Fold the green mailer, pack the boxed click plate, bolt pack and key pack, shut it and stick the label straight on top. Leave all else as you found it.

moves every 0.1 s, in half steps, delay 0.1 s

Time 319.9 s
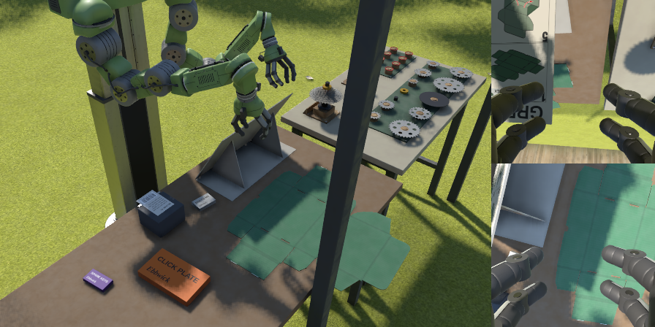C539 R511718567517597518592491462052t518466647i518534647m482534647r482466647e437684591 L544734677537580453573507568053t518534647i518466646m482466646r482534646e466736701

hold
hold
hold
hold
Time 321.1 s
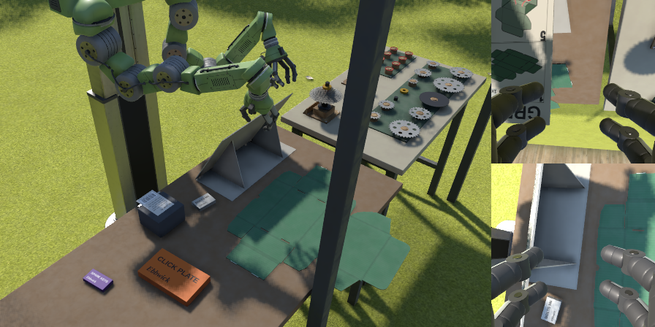C539 R518720589506590544583520447051t518466647i518533647m482533647r482467647e444681592 L546734677536580453573507568053t518534647i518466646m482466646r482534646e466736701

R512530595545528517500e510550508
R511530586543526517500e505558510 Le504500499
R507522555528516510500
R501506522512506502500
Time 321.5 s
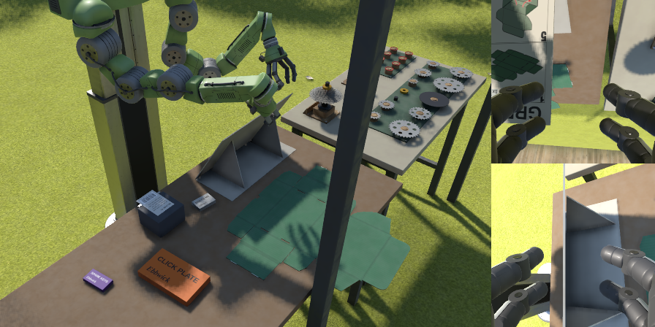C539 R521726609506573568568547443051t518466647i518533647m482533647r482467647e446691595 L545734677536580453573507568053t518534647i518466646m482466646r482534646e466736701

hold
hold
hold
hold
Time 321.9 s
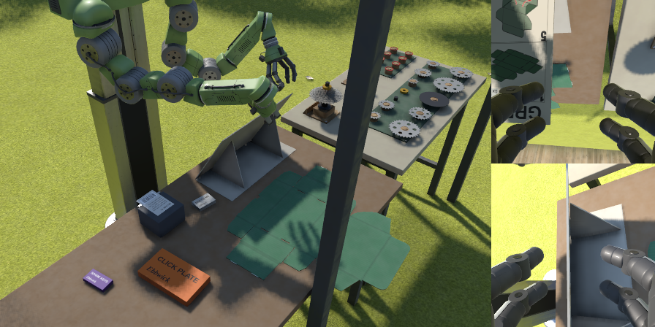C539 R521726609507572569568547444051t518466647i518533647m482533647r482467647e446692595 L545734677536580453573507568053t518534647i518466646m482466646r482534646e466736701

R496500499
R494500498
R494498498
hold
R496498499
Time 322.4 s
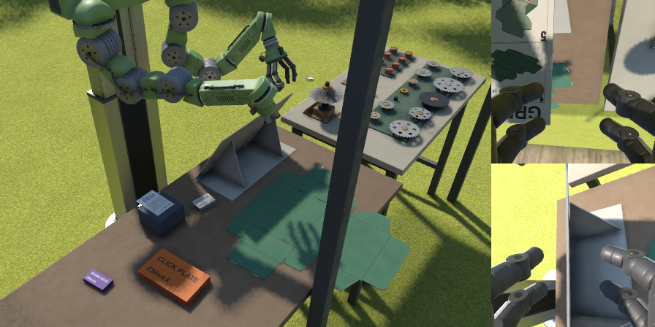C539 R521726609507572569568547444051t518466647i518533647m482533647r482467647e446692595 L545734677536580453573507568053t518534647i518466646m482466646r482534646e466736701

hold
R491510508t500501500i500498500m500498500r500502500
R483526524t500508498i500489498m500489498r500511498
R478542535502500501500t500502500i500498500m500498500r500502500
R477544537t500502500i500497500m500497500r500503500
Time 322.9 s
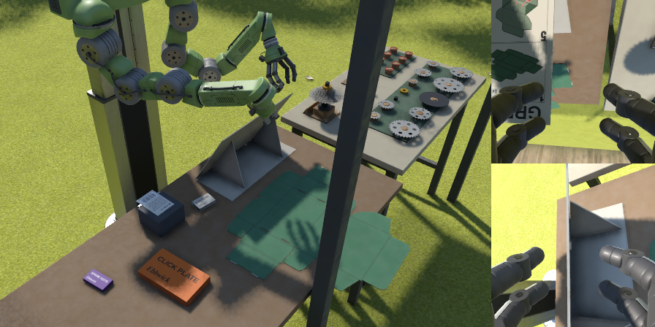C539 R519730612507572569568547444042t518470646i518528646m482528646r482472646e443697598 L545734677536580453573507568053t518534647i518466646m482466646r482534646e466736701

R483542532t500508499i500489498m500489498r500511498
R487540527t500502500i500499500m500499500r500501500
R491532520t500504501i500497501m500497501r500504501
R494518513t500500501i500500501m500500501r500500501
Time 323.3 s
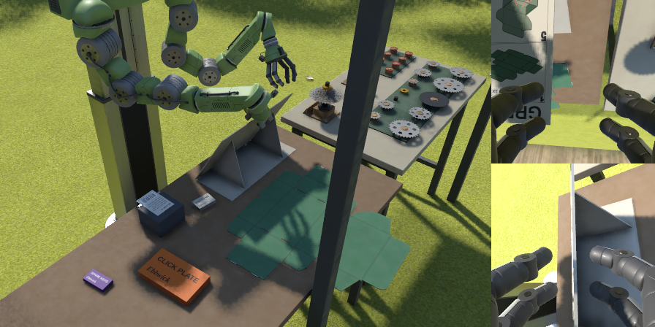C539 R517738617507572569568548444031t518475646i518522645m482522645r482478645e440703600 L545734677536580453573507568053t518534647i518466646m482466646r482534646e466736701

Rt500509497i500486496m500486496r500513496
R496500501t500501500i500499500m500499500r500501500
Rt500508498i500491497m500491497r500510497
R496500499t500499501i500503502m500503502r500497502
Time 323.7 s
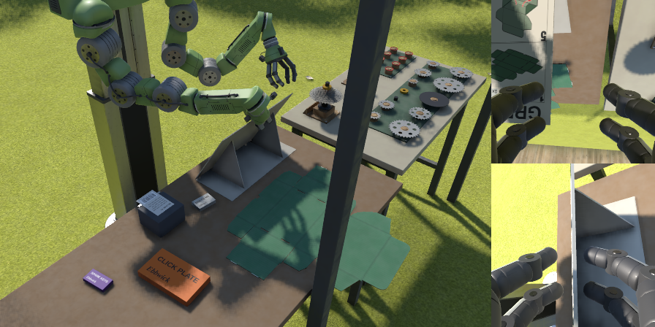C539 R516740619507572569568548444023t518478646i518518645m482518645r482482645e440705601 L545734677536580453573507568053t518534647i518466646m482466646r482534646e466736701

Rt500503501i500499502m500499502r500501502
Rt500502501i500500502m500500502r500501502
Rt500503501i500497501m500497501
Rt500504500i500495500m500495500r500505500
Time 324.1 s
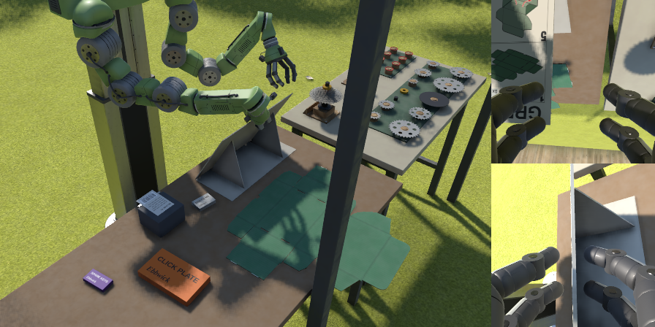C539 R516740619507572569568548444019t518482646i518517647m482517647r482484647e440705601 L545734677536580453573507568053t518534647i518466646m482466646r482534646e466736701

Rt500504500i500495500m500495500r500505500
Rt500505500i500495500m500495500r500505500
Rt500504500i500495500m500495500r500505500
Rt500505500i500495500m500495500r500505500
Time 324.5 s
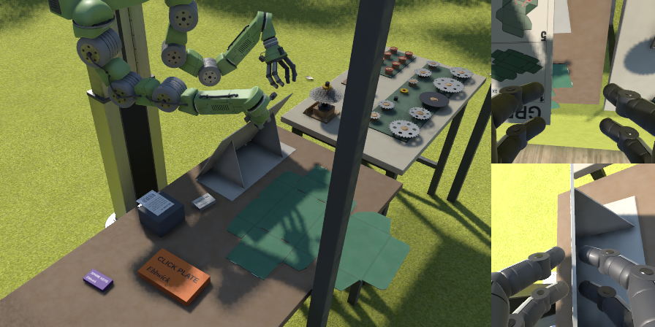C539 R516740619507572569568548444010t518486646i518512647m482512647r482488647e440705601 L545734677536580453573507568053t518534647i518466646m482466646r482534646e466736701

Rt500505500i500495500m500495500r500505500
Rt500505500i500499500m500495500r500505500
Rt500505500m500499499r500500499
Rt500506497i500489495m500489495r500511495
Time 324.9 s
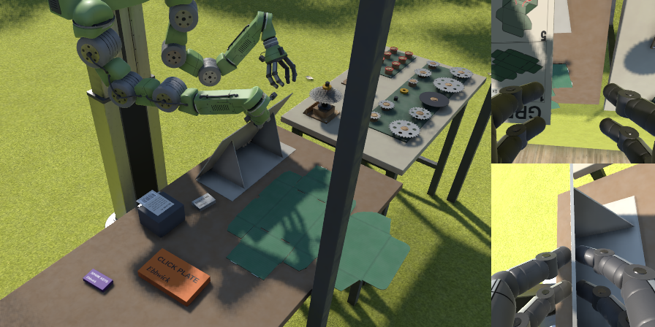C539 R516740619507572569568548444001t518492647i518509647m482508648r482492648e440705601 L545734677536580453573507568053t518534647i518466646m482466646r482534646e466736701

Rt500514492i500475487m500476487r500524487
Rt500521486i500465477m500466477r500534478
Rt500522487i500465477m500466477r500534478
R493496502t500521487 L496490499
R484490509e498502499 L499448496497498490500e504476499
R475482519r500533478 L500406494495496484500
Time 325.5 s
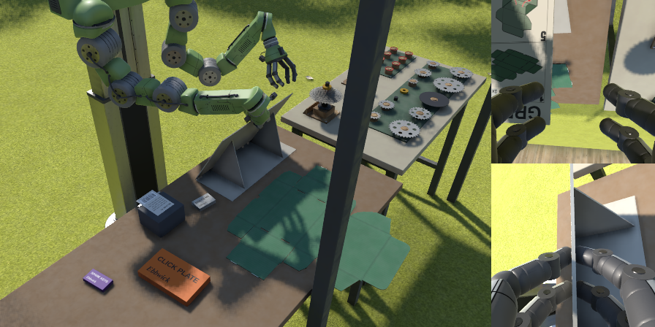C539 R516740619506572569568548444000t518494645i518507646m482506646r482494646e440705601 L546734677536580453573507568053t518534647i518466646m482466646r482534646e466736701

R469478523 L497396501495496484500
R468480525 L494418506496496488500
R471478524 L496452507
R473478525i500467479 L497482501
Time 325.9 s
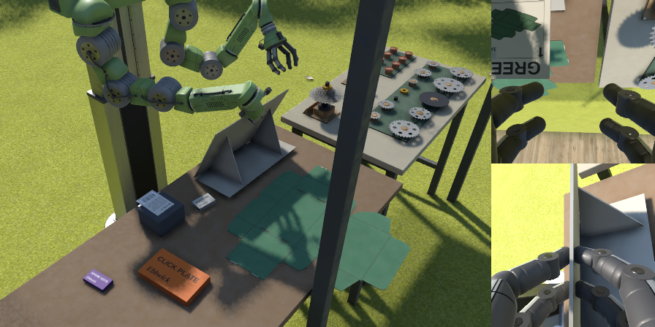C539 R511737623507572569568547444000t518494646i518506646m482507646r482494646e435706604 L546716677545575452571502570053t518534647i518466646m482466646r482534646e468728701

R473480525
R473478523
R480462514 Le492498499
R487446500502502501500
